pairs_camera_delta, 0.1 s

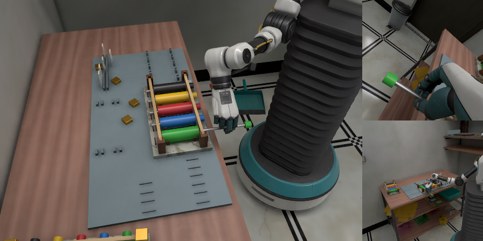R 153 20 1002, 2 68 73, 19 72 -67, 4, tips 15 37 124, 24 56 126, 6 56 125, -10 43 56, -22 42 51. Base. Camera 1621, -1 -68 -73

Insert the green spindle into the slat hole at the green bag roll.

position x=-19 y=+2 z=-3 rotation rx=-0.1 ry=+0.0 rz=+0.0 grip=-4 thumb thumb_x=+1 thumb_y=+15 thumb_z=-5 index index_x=-2 index_y=-8 index_z=-3 middle middle_x=-1 middle_y=-7 middle_z=-3 ring ring_x=+0 ring_y=+0 ring_z=+0 little little_x=+1 little_y=-1 little_z=+1 | base forward=+0 left=+0 turn_left=+0.0
